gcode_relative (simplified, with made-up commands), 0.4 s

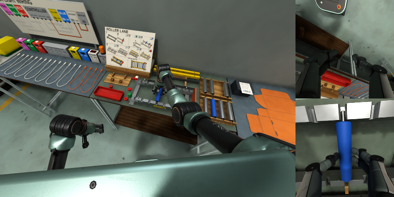R 618 -137 49, -1 1 -100, 33 94 0, 26, tips 0 -21 145, 12 23 147, -12 23 147. L 331 271 129, 21 0 -98, -15 99 -3, 36, tips 0 27 145, 12 -26 146, -12 -26 147. Base. Camera 124 -5 731, 55 -5 -83, -8 -100 0

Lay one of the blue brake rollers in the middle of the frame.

T1 G91 G1 X-0.8 Y-0.1 Z11.4 A0.0 B0.0 C0.0 S35.1
T1 M100 (thumb) 0.0 -9.0 1.9
T1 M100 (index) 0.0 8.8 1.5
T1 M100 (middle) 0.0 8.7 1.4
T2 G91 G1 X0.0 Y0.0 Z0.0 A0.0 B0.0 C0.0 S36.1
